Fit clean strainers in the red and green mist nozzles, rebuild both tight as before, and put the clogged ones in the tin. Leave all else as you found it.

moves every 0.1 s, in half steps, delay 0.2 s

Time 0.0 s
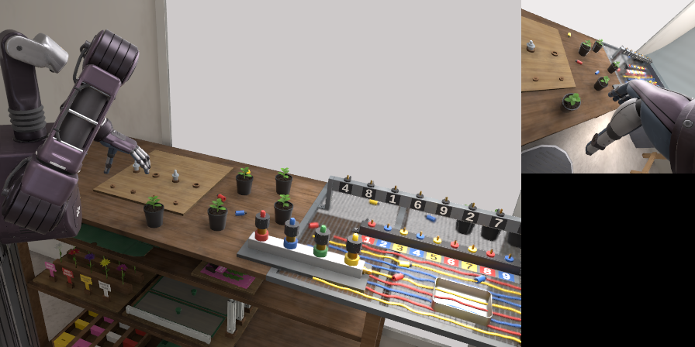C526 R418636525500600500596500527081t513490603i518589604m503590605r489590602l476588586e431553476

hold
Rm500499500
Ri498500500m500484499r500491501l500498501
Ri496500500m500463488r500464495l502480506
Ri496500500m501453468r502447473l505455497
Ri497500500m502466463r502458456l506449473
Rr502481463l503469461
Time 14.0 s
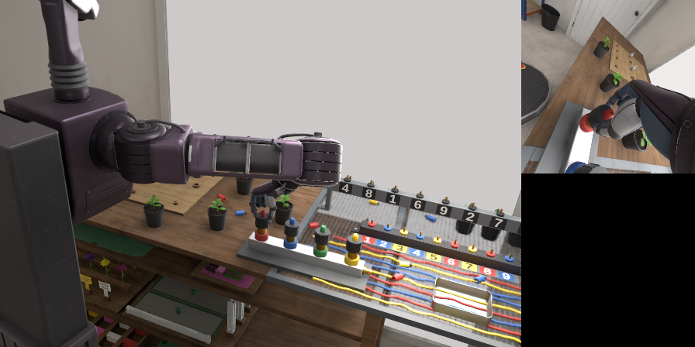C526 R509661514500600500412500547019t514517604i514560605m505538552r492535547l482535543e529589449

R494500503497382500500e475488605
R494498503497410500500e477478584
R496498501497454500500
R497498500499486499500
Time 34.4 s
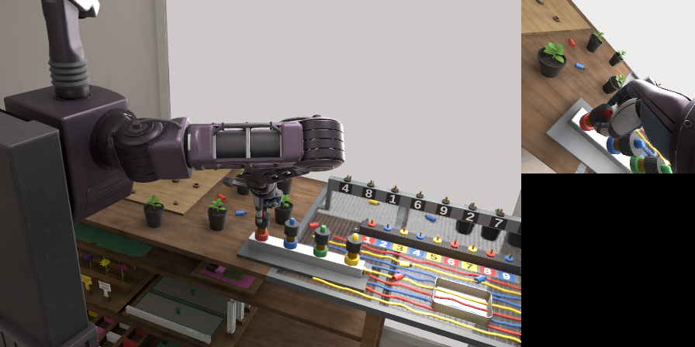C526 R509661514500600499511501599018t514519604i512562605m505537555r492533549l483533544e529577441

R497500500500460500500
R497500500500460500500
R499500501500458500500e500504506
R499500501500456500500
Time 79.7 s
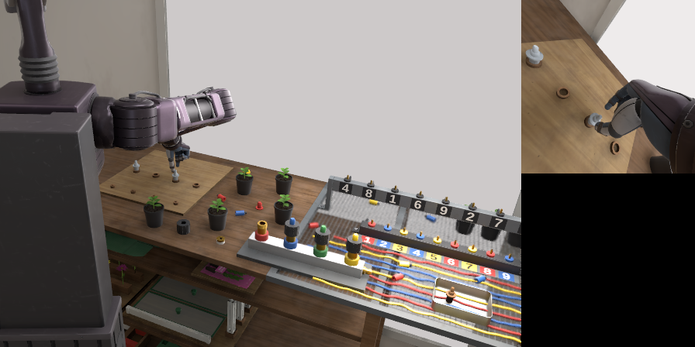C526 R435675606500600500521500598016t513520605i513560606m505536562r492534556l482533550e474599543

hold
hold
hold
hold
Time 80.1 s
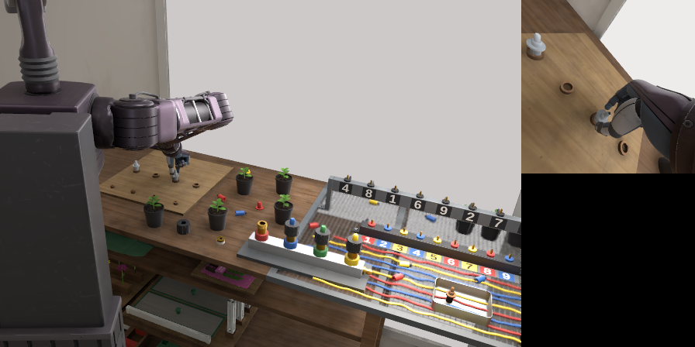C526 R435679606500600500521500598016t513520605i513560606m505536562r492534556l482533550e473600543

R499498499t500505500i500494500
hold
Rt499505500i500494500
Rt500504500i501494500
Rt500503499i500496499
Rt501507498i501492497m500500498r500500498l500500499
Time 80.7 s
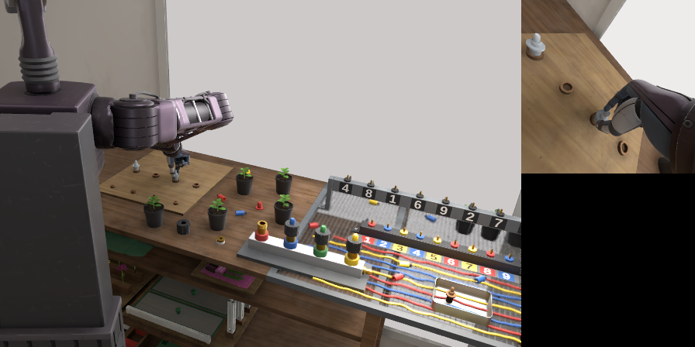C526 R435679606500600500521500598009t513524605i513555606m505536562r492534556l482533550e473600543

Rm500500497l501500498
Rt500506498i501493498r500500497
Rm500500497l501500498
Rr500500498l500500498
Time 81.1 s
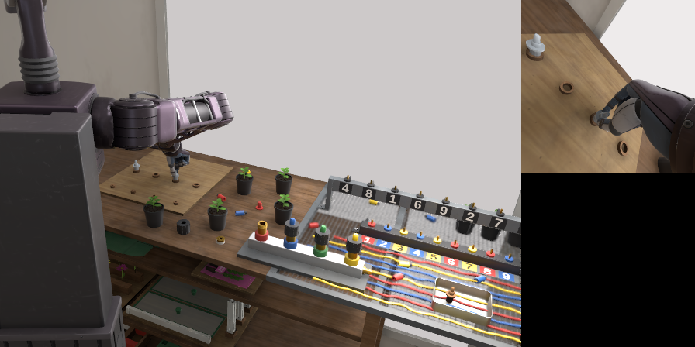C526 R435679606500600500521500598003t513527604i513550604m505536560r492534554l482533548e473600543

R499490499t500505499m500500497r500500498l500500498
R497474497
R500450494m500500498r500500498l500501498
R500426489
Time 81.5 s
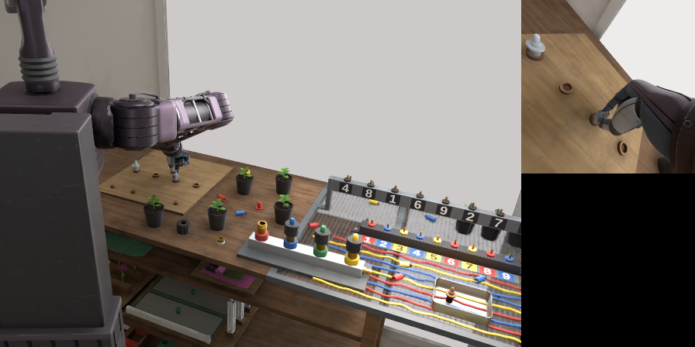C526 R435678606500600500521500598003t513527604i513550605m505536557r492534551l482533546e474599543

R503416475e535448487
R505416455t501506498m500501499r500501499l500501499e541444481
R509424433
R512434419
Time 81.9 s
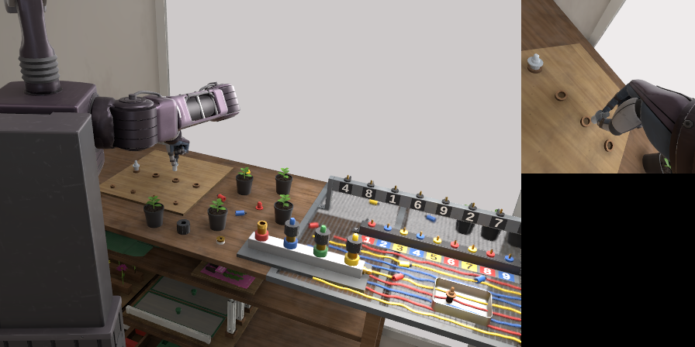C526 R436663603500600500521500598003t513527604i513550605m505537555r492534550l482534544e481589540

R515444411t500506499r499501499
R515454405
R515464402
R513472407e541478459
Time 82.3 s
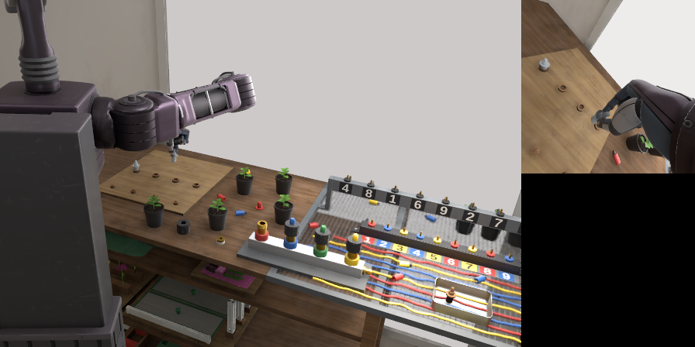C526 R438650586500600501521499598004t513527604i513550605m505538555r492535549l482534544e492584531

R512482416e529470467
R509492433
R504500456
R501502479
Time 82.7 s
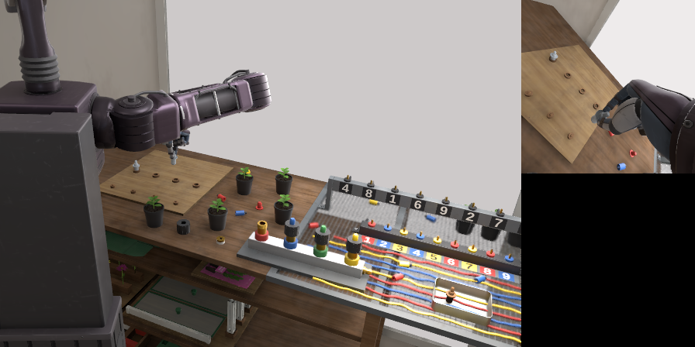C526 R441645568500600501521499598003t513528604i513550605m505538555r491535548l482535544e499580524

hold
hold
hold
B500500499
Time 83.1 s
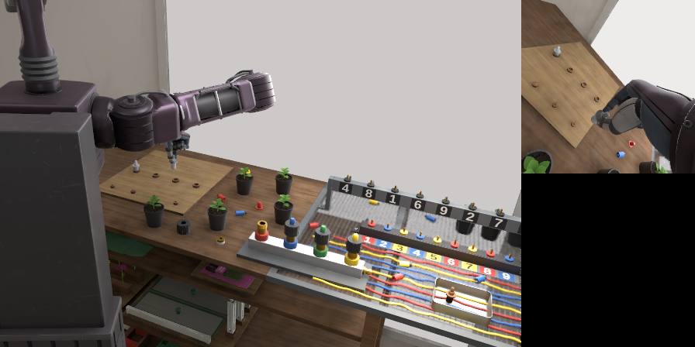C526 R442645564500600500521500598003t513528604i513550605m505538555r491535548l482535544e499580523

B500499493
B500498482
B500497468
B499496455
B499495444
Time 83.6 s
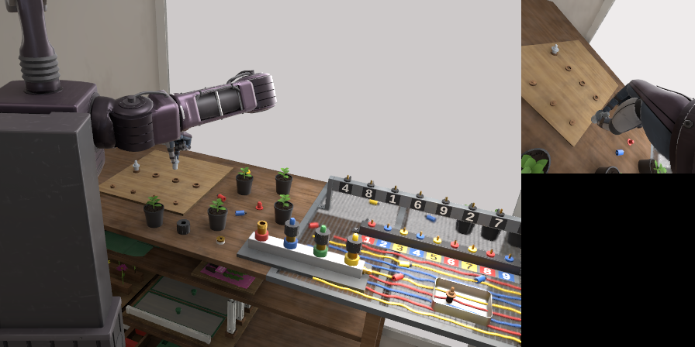C526 R446645563500600500524500597003t513528604i513550605m505538555r491535548l482535544e503580518

B499494435
B500494428
B499494424
B499493422
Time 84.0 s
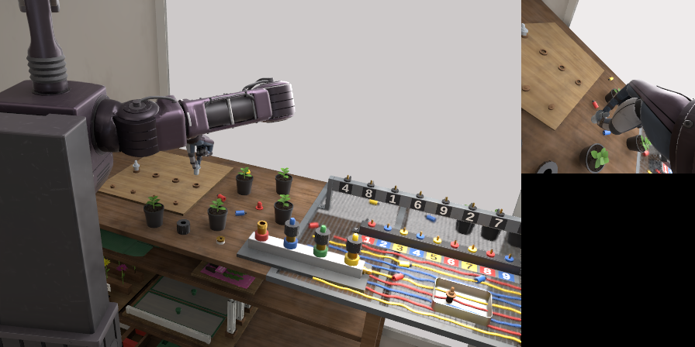C526 R466645553500600500540500591003t513528604i513550605m505538555r491535548l482535544e516580498

B499493423
B499493426
B499494432
B499495439
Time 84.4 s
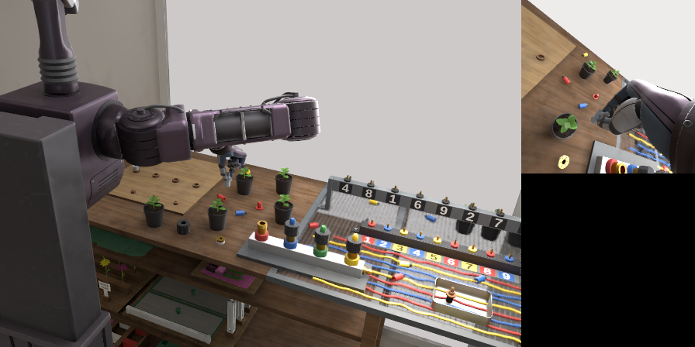C526 R490645535500600500560500580003t513528604i513550605m505538555r491535548l482535544e525580471

B500496450
B500497462
B500498474
B500499487
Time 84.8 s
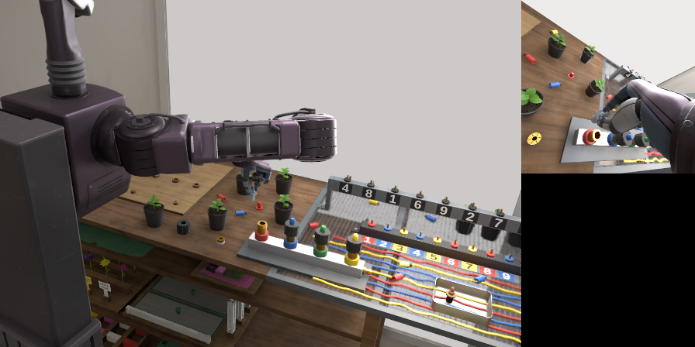C526 R504645519500600500572500569003t513528604i513550605m505538555r491535548l482535544e528580452

hold
hold
R510508493 B500500500
R518520484
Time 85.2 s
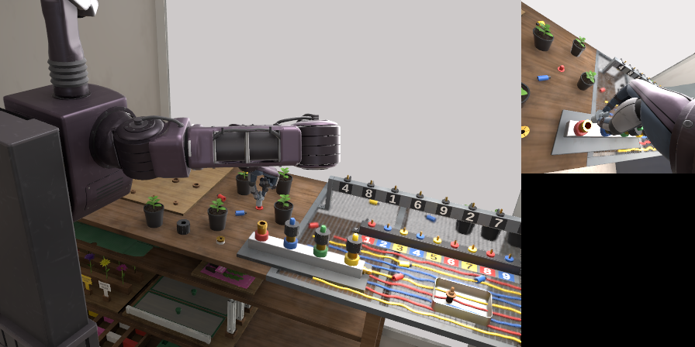C526 R506645516500600500575500566003t513528604i513550605m505538555r491535548l482535544e528580449

R515538484
R507548493
R500544500
R499532501
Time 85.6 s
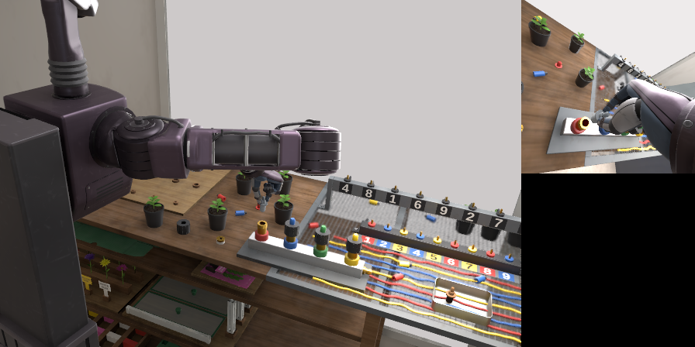C526 R509651513500600500575500566003t513528604i513550605m505538555r491535548l482535544e529584445

R497518500
hold
hold
hold
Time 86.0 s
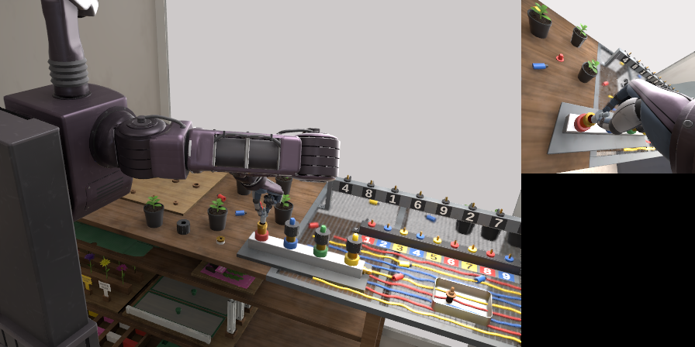C526 R510657513500600500575500566003t513528604i513550605m505538555r491535548l482535544e529586446

hold
R499500501
R501502499
R501504499
R500508500
R499510501
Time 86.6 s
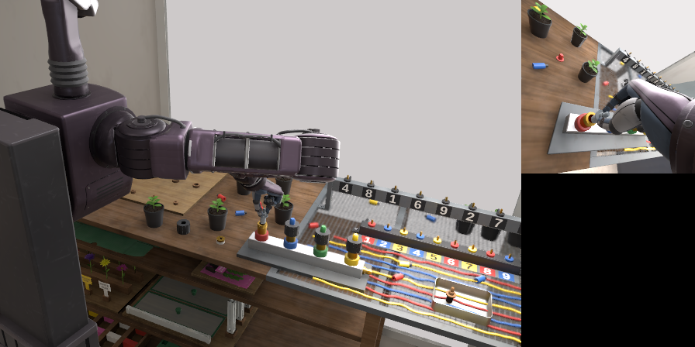C526 R510657513500600500575500566003t513528604i513550605m505538555r491535548l482535544e529587446

R499510501
R497500500
R499498499
hold
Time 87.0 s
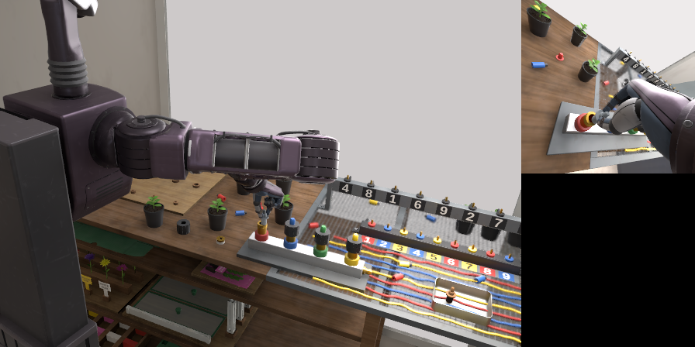C526 R510658513500600500575499566003t513528604i513550605m505538555r491535548l482535544e529587446

hold
R497500500
hold
hold
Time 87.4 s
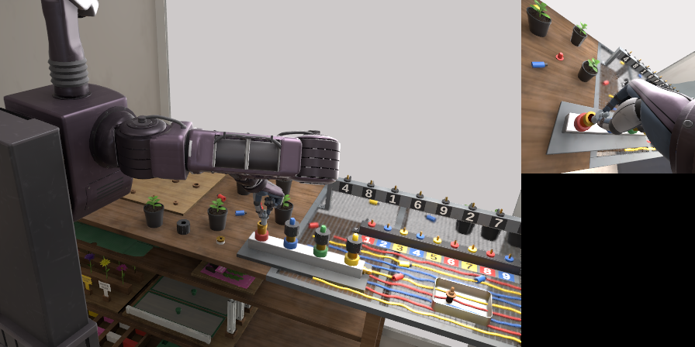C526 R510658513500600500575500566003t513528604i513550605m505538555r491535548l482535544e529587446

R497494500
R497492500
hold
hold
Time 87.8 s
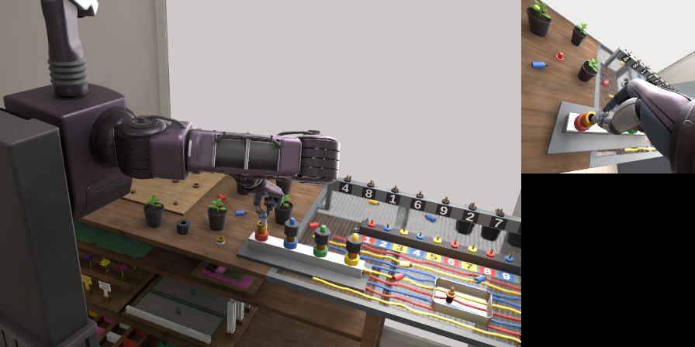C526 R510657513500600500575500566003t513528604i513550605m505538555r491535548l482535544e529587446

R499498501
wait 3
R499500499
R497502497
R496506499
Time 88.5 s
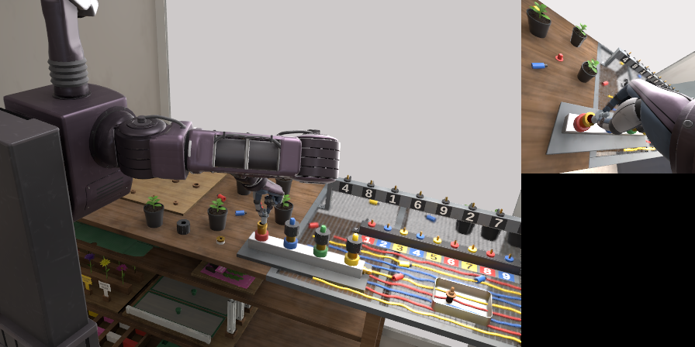C526 R510657513500600500575500566003t513528604i513550605m505538555r491535548l482535544e529587446

R497508500
R497510500
R497510500
R497498500
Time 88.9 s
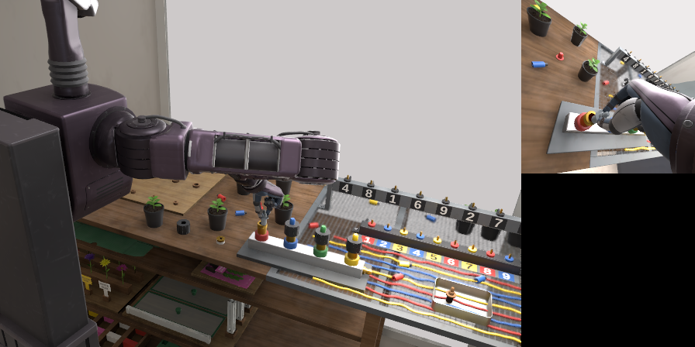C526 R510658513500600500575500566003t513528604i513550605m505538555r491535548l482535544e529587446

R500498500
hold
hold
hold
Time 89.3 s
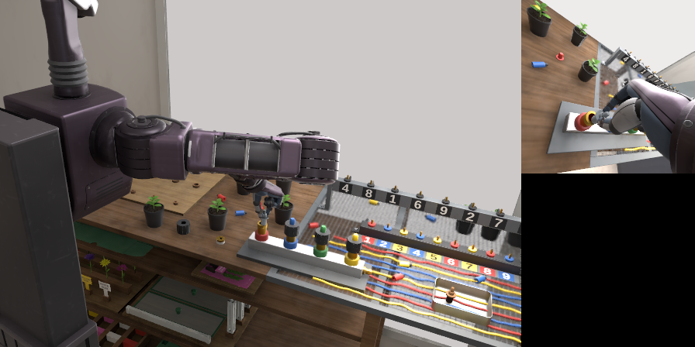C526 R510658513500600500575500566003t513528604i513550605m505538555r491535548l482535544e529587446

hold
R497496500
R497492500
hold
hold
